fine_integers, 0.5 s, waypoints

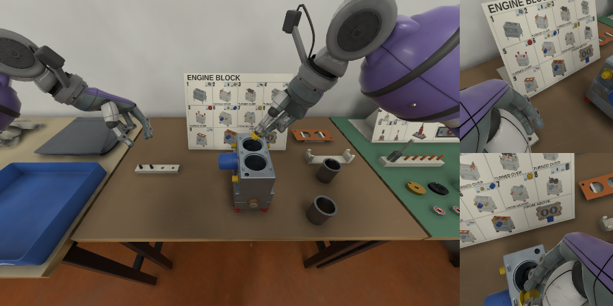R 483 -75 1043, -23 66 -72, 68 -41 -60, 6, tips 15 36 124, 24 57 125, 6 57 125, -10 43 56. L 494 238 1010, -38 -38 -84, -91 32 27, 38, tips 15 -20 124, 24 -73 125, 6 -73 125, -10 -40 66. Base. Head 0 45. Camera 183 0 1264, 71 0 -71, 0 -100 0
48275,-7497,104270,-21501,-9961,-890,638,1531,3551,12409,2448,5675,12508,634,5703,12525,-991,4300,5578,49377,23812,101044,15663,-20424,977,3823,1508,-2009,12429,2364,-7316,12541,621,-7347,12507,-988,-4021,6642,0,0,0,0,7847

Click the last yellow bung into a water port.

42355,-16681,100351,-18580,-5259,-1123,0,1629,5441,11662,2193,4678,12110,558,4591,11934,-989,4303,5572,46641,17930,98772,16598,-14388,1544,3803,1522,-2076,12422,2362,-7261,12540,624,-7391,12536,-986,-4022,6652,0,-4,0,0,7830
